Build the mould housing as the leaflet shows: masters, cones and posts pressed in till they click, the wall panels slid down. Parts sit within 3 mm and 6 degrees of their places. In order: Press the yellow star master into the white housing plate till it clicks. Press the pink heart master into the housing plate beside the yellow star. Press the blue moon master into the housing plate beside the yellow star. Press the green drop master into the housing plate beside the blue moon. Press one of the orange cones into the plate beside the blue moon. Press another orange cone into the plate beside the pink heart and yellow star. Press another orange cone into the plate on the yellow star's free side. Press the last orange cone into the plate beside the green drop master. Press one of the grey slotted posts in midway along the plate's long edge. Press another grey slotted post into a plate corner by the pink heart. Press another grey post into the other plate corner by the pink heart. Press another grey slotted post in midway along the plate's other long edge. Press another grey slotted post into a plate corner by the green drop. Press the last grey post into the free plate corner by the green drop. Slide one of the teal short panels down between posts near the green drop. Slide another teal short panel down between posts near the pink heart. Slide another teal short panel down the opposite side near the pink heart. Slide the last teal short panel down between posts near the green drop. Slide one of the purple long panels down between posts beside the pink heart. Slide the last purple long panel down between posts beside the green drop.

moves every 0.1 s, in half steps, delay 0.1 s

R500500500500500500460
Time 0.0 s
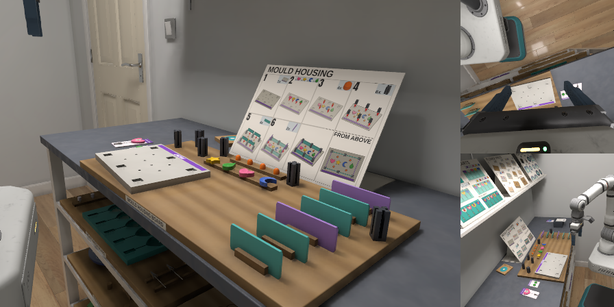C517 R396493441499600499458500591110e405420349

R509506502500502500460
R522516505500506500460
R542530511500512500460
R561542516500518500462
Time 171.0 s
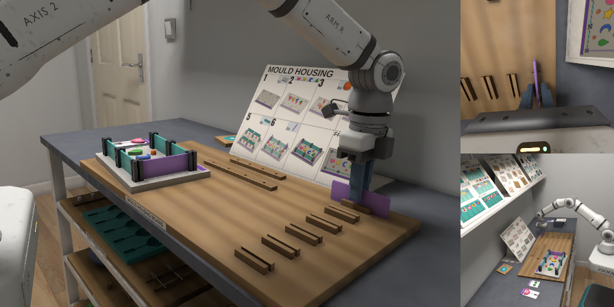C517 R562566398499600500576501565016e484465369

hold
hold
hold
hold
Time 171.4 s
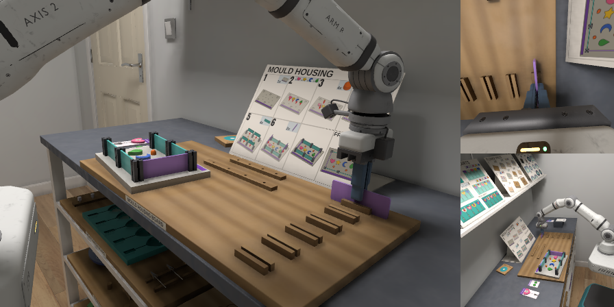C517 R562566398499600500576501565003e484465369

R500496500
R500480500
R498460500500498500500
R491434504500492500500
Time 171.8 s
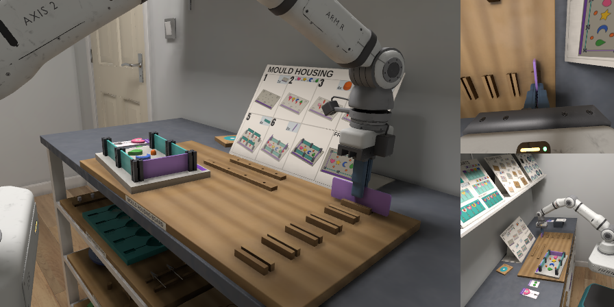C517 R563563398499600500576501565003e484464369

R476416512500486500500
R447418529500478500500
R419436548500474500500
R401464559500470500500
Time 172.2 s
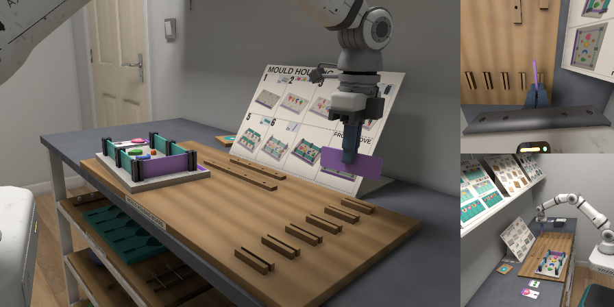C517 R555547403500600500567500574003e477455368

R394486562500468500500
R390498565500466502500
R388500566500464502500
R390500565500462502500
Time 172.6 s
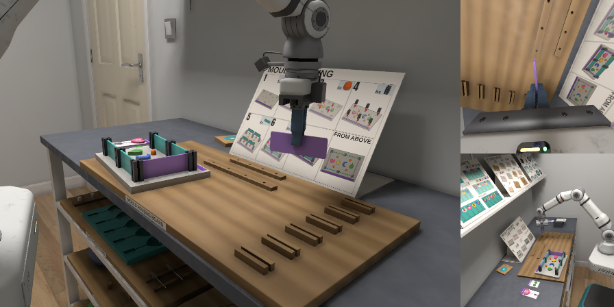C517 R532544416500600500547500588003e462444372

R390498565500462502500
R390500565500462502500
R390500565500460500500
R390500565500460500500
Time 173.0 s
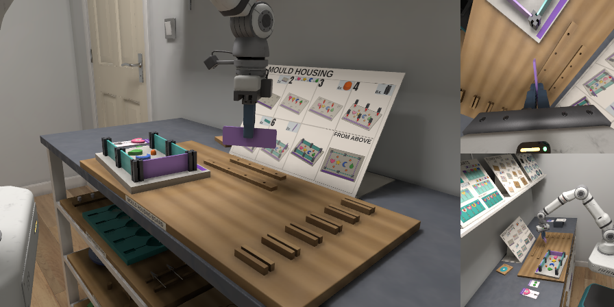C517 R508544431500600500520501598003e449438376

R390498565500460502500
R390500565500462502500
R390500565500462502500
R390500565502462501500
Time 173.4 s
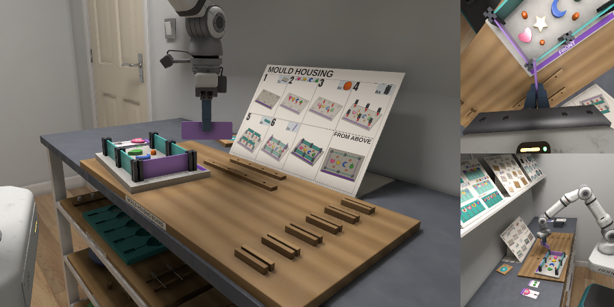C517 R484544445500600499490501600003e438435381

R392500565502464501500
R392498565500466502500
R392498565500468500500
R397500561500472500500
